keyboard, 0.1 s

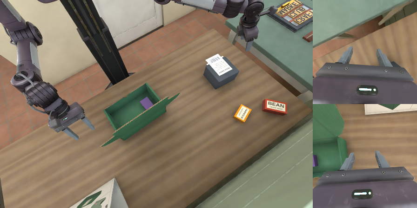R -350 590 156, 24 90 -36, -83 0 -55, 60. L 390 631 604, 26 96 1, 5 0 -100, 68. Base. Camera 732, -9 91 41, 100 9 0

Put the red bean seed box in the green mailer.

R> d1 L> d1 f1 B 13 16 -2.5
